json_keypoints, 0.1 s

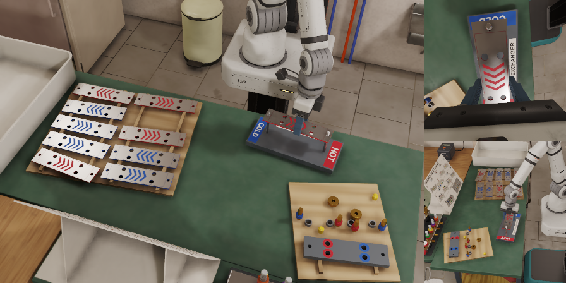R 387 196 100, 5 -4 -100, -99 12 -6, 54. Base. Camera 1456 285 1156, -64 -22 -74, -32 95 0
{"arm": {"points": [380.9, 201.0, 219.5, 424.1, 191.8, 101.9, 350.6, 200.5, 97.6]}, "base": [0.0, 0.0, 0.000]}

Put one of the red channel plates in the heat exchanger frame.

{"arm": {"points": [381.0, 201.1, 189.3, 417.0, 192.7, 71.3, 357.8, 199.7, 67.8]}, "base": [-0.1, 0.0, 0.000]}
